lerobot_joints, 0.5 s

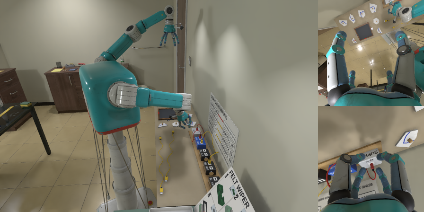R joints 72 15 -96 71 50 -64 84, 520 -49 98, 42 -8 -90, 91 8 42, 40, tips 0 -27 123, 26 0 123, 0 26 123, -26 0 123. L joints 122 39 -88 38 -64 115 -62, 530 218 652, 0 0 -100, 0 -100 0, 126, tips 0 73 123, 73 0 123, 0 -73 123, -73 0 123. Torso joints 604. Base. Camera -162 -1034 868, 38 81 -45, 90 -44 -4
{"right_j1.pos": 71.8, "right_j2.pos": 15.1, "right_j3.pos": -95.8, "right_j4.pos": 71.5, "right_j5.pos": 50.0, "right_j6.pos": -63.7, "right_j7.pos": 84.2, "right_grip.pos": 32, "right_thumb_x.pos": 0.0, "right_thumb_y.pos": -26.7, "right_thumb_z.pos": 123.3, "right_index_x.pos": 26.0, "right_index_y.pos": 0.0, "right_index_z.pos": 122.9, "right_middle_x.pos": 0.0, "right_middle_y.pos": 26.4, "right_middle_z.pos": 123.3, "right_ring_x.pos": -26.3, "right_ring_y.pos": 0.0, "right_ring_z.pos": 123.5, "left_j1.pos": 122.1, "left_j2.pos": 39.4, "left_j3.pos": -87.6, "left_j4.pos": 38.3, "left_j5.pos": -63.8, "left_j6.pos": 115.3, "left_j7.pos": -62.2, "left_grip.pos": 100, "left_thumb_x.pos": 0.0, "left_thumb_y.pos": 72.7, "left_thumb_z.pos": 123.1, "left_index_x.pos": 72.8, "left_index_y.pos": 0.0, "left_index_z.pos": 123.1, "left_middle_x.pos": 0.0, "left_middle_y.pos": -72.8, "left_middle_z.pos": 123.1, "left_ring_x.pos": -72.8, "left_ring_y.pos": 0.0, "left_ring_z.pos": 123.1, "t1.pos": 604.2, "forward.pos": 0.0, "left.pos": 0.0, "turn_left.pos": 0.0}

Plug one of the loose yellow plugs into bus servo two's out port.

{"right_j1.pos": 67.5, "right_j2.pos": 20.5, "right_j3.pos": -89.1, "right_j4.pos": 77.6, "right_j5.pos": 51.1, "right_j6.pos": -58.2, "right_j7.pos": 96.7, "right_grip.pos": 32, "right_thumb_x.pos": 0.0, "right_thumb_y.pos": -26.5, "right_thumb_z.pos": 123.2, "right_index_x.pos": 26.2, "right_index_y.pos": 0.0, "right_index_z.pos": 122.8, "right_middle_x.pos": 0.0, "right_middle_y.pos": 26.6, "right_middle_z.pos": 123.3, "right_ring_x.pos": -26.4, "right_ring_y.pos": 0.0, "right_ring_z.pos": 123.5, "left_j1.pos": 122.2, "left_j2.pos": 39.4, "left_j3.pos": -87.6, "left_j4.pos": 38.2, "left_j5.pos": -63.9, "left_j6.pos": 115.3, "left_j7.pos": -62.2, "left_grip.pos": 100, "left_thumb_x.pos": 0.0, "left_thumb_y.pos": 72.7, "left_thumb_z.pos": 123.1, "left_index_x.pos": 72.8, "left_index_y.pos": 0.0, "left_index_z.pos": 123.1, "left_middle_x.pos": 0.0, "left_middle_y.pos": -72.8, "left_middle_z.pos": 123.1, "left_ring_x.pos": -72.8, "left_ring_y.pos": 0.0, "left_ring_z.pos": 123.1, "t1.pos": 604.1, "forward.pos": 0.0, "left.pos": 0.0, "turn_left.pos": 0.0}
